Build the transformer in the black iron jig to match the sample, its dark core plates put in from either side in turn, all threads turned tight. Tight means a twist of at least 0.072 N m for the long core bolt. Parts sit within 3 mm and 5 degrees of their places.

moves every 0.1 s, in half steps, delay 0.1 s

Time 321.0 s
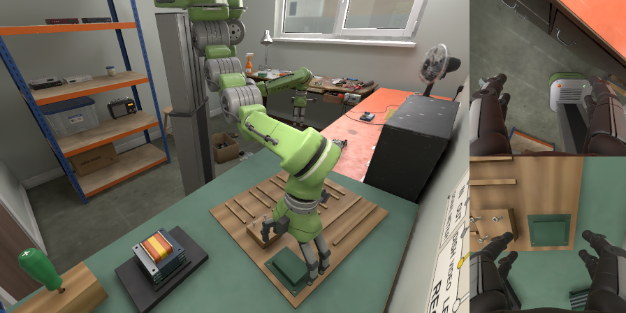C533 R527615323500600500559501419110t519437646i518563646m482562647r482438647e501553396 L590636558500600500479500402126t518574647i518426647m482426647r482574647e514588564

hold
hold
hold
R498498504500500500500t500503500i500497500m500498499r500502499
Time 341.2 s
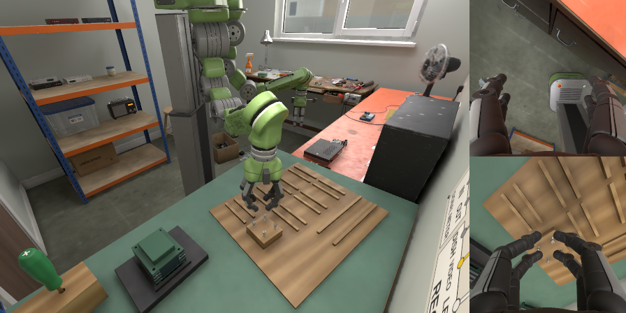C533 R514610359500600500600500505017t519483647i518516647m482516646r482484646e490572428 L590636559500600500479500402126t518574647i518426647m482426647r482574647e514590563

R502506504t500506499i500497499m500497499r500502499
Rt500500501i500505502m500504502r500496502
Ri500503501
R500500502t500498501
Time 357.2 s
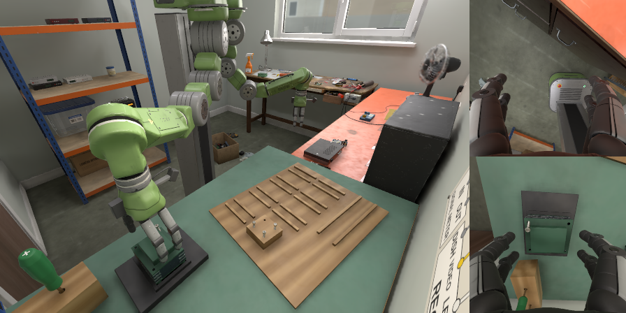C533 R450603328500600500581500441103t519440647i518559647m482560646r482441646e464558402 L590636559500600500479500402126t518574647i518426647m482426647r482574647e515591563

R498494500500430500500
R500498502500430500500
R498498504500430500500
R500498504500430500500
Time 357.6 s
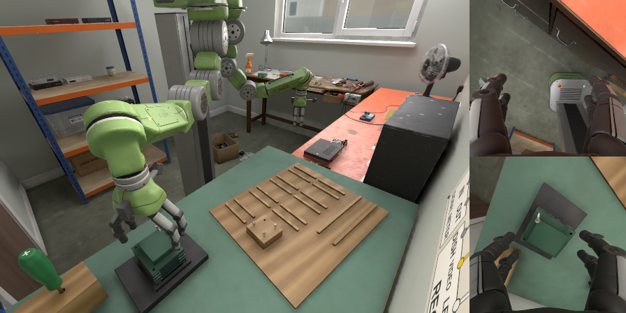C533 R450602328500600500599500490103t519440647i518559647m482560646r482441646e464553402 L590636558500600500479500402126t518574647i518426647m482426647r482574647e515591563

R498498504500432500500
R498498502500432500500
R498498502500432500500
R500498502500434500500
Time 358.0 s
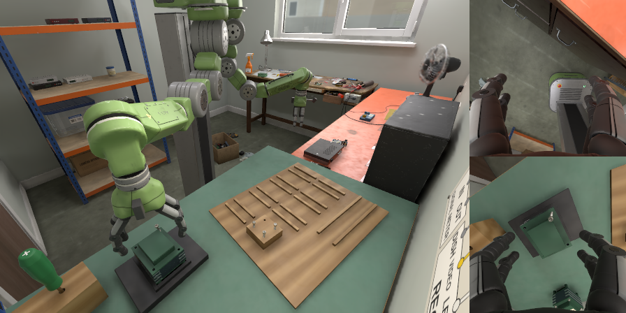C533 R450602328500600500589500546103t519440647i518559647m482560646r482441646e464550403 L590636558500600500479500402126t518574647i518426647m482426647r482574647e515591563

R500504504500440500500
R500522504500460500500
R498542502500480500500
R498548502
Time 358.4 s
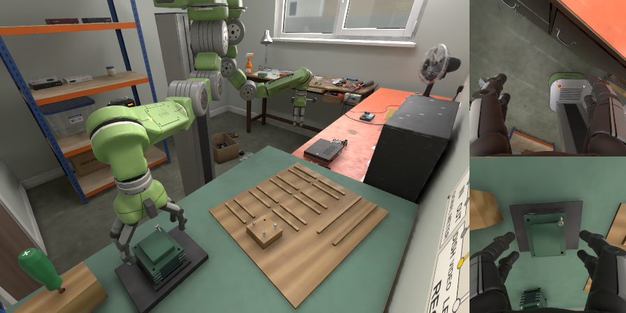C533 R450607328499600501570500572103t519440647i518559647m482560646r482441646e464552403 L590636559500600500479500402126t518574647i518426647m482426647r482574647e515591563

R498540502
R500524504
hold
hold
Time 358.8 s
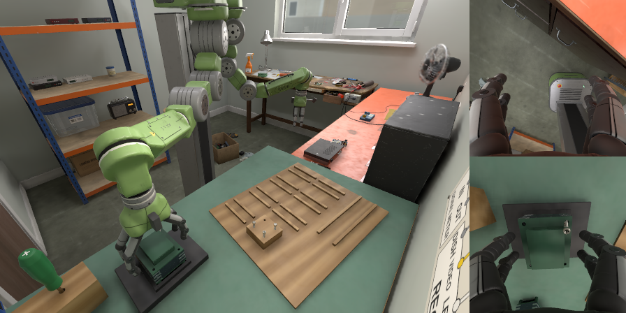C533 R450613328499600501570500572103t519440647i518559647m482560646r482441646e464554403 L590636558500600500479500402126t518574647i518426647m482426647r482574647e515591563

hold
R498498502t500503500i500498500m500497500r500504500
Rt500509500i500492500m500491500r500509500
Rt500512500i500488500m500488500r500513500
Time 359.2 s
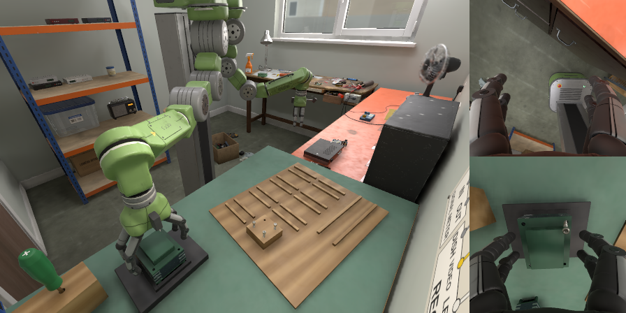C533 R450613328499600501570500572100t519442647i518558647m482558646r482443646e464555403 L590636559500600500479500402126t518574647i518426647m482426647r482574647e515591563

Ri500488500m500488500r500512500
Rt500506500i500495500m500495500r500506500
Rt500504500i500496500m500496500r500501500
Rt500495500i500496500m500495500r500506500
